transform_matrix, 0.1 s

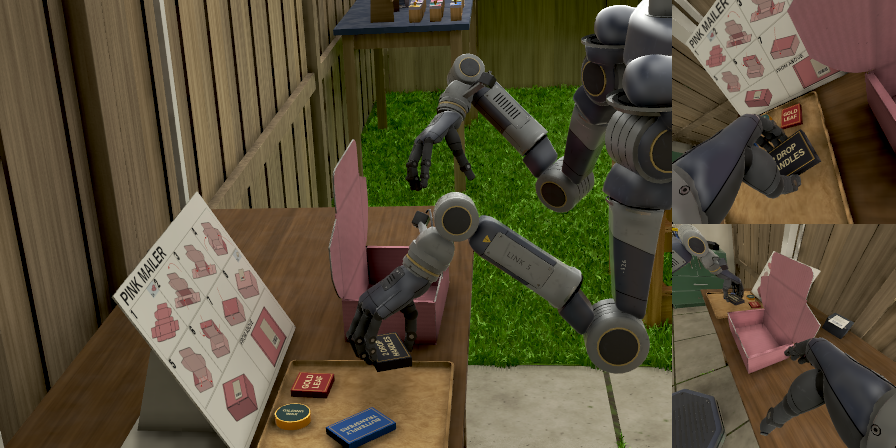R 397 -265 953, -20 38 -90, 78 62 9, 96, tips 15 -12 123, 21 106 124, 4 107 125, -13 107 122, -28 104 102. L 474 244 850, 0 0 -100, -95 -32 0, 51, tips 15 -13 125, 21 -79 126, 4 -79 125, -13 -79 122, -28 -76 109. Base. Camera 303 1637 1595, 16 -92 -36, -99 -14 -7
right matrix: -0.591 0.782 -0.200 0.397 0.688 0.617 0.382 -0.265 0.422 0.088 -0.902 0.953; gripper: 0.096; thumb: 0.015 -0.012 0.123; index: 0.021 0.106 0.124; middle: 0.004 0.107 0.125; ring: -0.013 0.107 0.122; little: -0.028 0.104 0.102
left matrix: 0.320 -0.947 0.001 0.474 -0.947 -0.320 0.001 0.244 0.000 -0.001 -1.000 0.850; gripper: 0.051; thumb: 0.015 -0.013 0.125; index: 0.021 -0.079 0.126; middle: 0.004 -0.079 0.125; ring: -0.013 -0.079 0.122; little: -0.028 -0.076 0.109
base: 0.000 0.000 0.000

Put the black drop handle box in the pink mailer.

right thumb: 0.016 -0.012 0.123; index: 0.021 0.106 0.125
left matrix: 0.321 -0.947 0.001 0.473 -0.947 -0.321 0.001 0.241 0.000 -0.001 -1.000 0.861; gripper: 0.036; thumb: 0.015 -0.026 0.123; index: 0.021 -0.072 0.125; middle: 0.004 -0.075 0.124; ring: -0.012 -0.077 0.122; little: -0.028 -0.075 0.109
